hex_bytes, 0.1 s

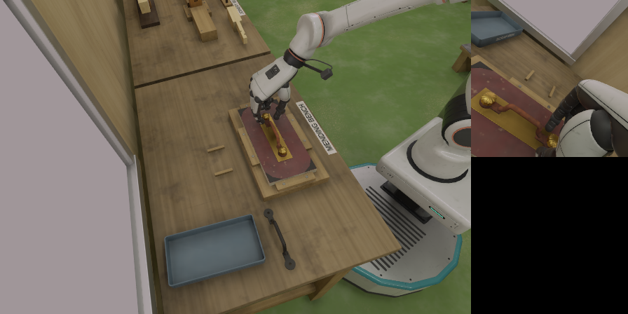R 57 674 631, 1 100 0, -96 1 -30, 15, tips 21 41 177, 21 93 178, 9 62 105, -14 57 94, -31 56 85. Base. Camera 754, -7 81 58, 100 8 0

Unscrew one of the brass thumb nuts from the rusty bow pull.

7BA8647FE800800800E5F800800800800800800800800800800800800800800800800800800
